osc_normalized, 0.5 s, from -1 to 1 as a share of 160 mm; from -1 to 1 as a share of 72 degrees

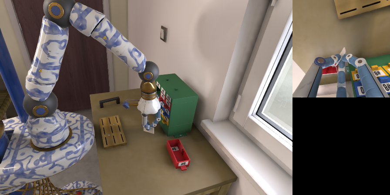R 456 -94 101, 5 -1 -100, 69 72 3, 0, tips 0 -9 147, 6 4 146, -5 4 146. Base. Camera 242 -649 619, 28 80 -53, 95 -31 4

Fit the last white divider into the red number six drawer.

[0.470, -0.509, -0.019, -0.052, -0.021, 0.445, 0.89, 0.000, 0.000, 0.000, 0.000, 0.000, 0.000, 0.000, 0.000, 0.000, 0.000, 0.000, 0.000]
